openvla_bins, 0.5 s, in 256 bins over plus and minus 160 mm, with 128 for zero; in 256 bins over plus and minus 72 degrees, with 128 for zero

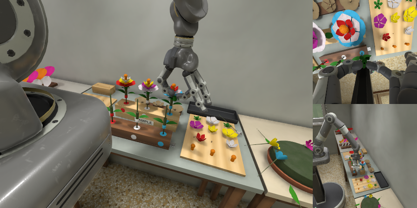R 71 -28 555, -7 87 50, 84 31 -43, 7, tips 0 -18 158, 30 113 166, 0 13 160, -30 115 166. Base. Camera 451, 8 -87 -49

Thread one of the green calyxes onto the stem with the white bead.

40 102 122 130 106 116 7 128 128 128 128 128 128 128 128 128 128 128 128 128 128 128
